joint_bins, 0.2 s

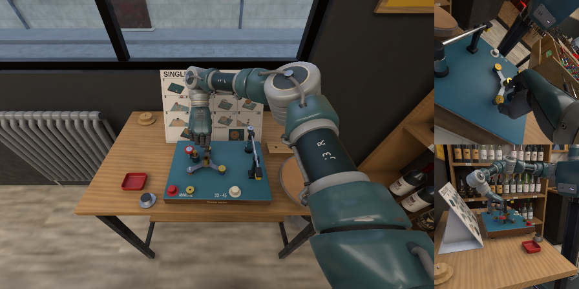R joints 100 17 -119 53 -41 103 43, 563 -101 901, -1 -1 -100, -97 23 0, 20, tips 15 23 124, 15 71 125, 6 43 74, -10 40 66, -21 39 59. Torso joints 622. Base. Camera 133 -24 1345, 68 -18 -72, -26 -97 0

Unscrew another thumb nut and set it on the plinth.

127 130 129 128 130 125 131 53 128 128 128 128 128 128 128 128 128 128 128 128 128 128 128 128 128 128 128
